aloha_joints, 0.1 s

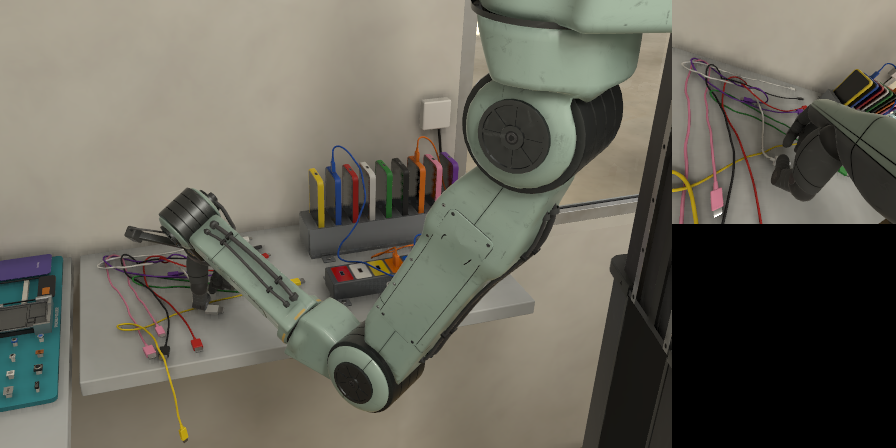R joints 39 21 94 -32 -93 62, 478 -448 873, 10 -4 -99, -30 -96 1, 6, tips 23 38 129, 24 74 130, 7 52 89, -14 49 80. Torso joints 645. Camera 285 672 1612, -2 -88 -47, -100 2 -1
[0.678, 0.359, 1.638, -0.562, -1.622, 1.089, 0.05, 0.023, 0.038, 0.129, 0.024, 0.074, 0.130, 0.007, 0.052, 0.089, -0.014, 0.049, 0.080, 0.645]

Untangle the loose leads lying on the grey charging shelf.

[0.785, 0.374, 1.667, -0.475, -1.562, 0.864, 0.04, 0.023, 0.039, 0.129, 0.024, 0.074, 0.131, 0.007, 0.053, 0.090, -0.014, 0.048, 0.080, 0.645]
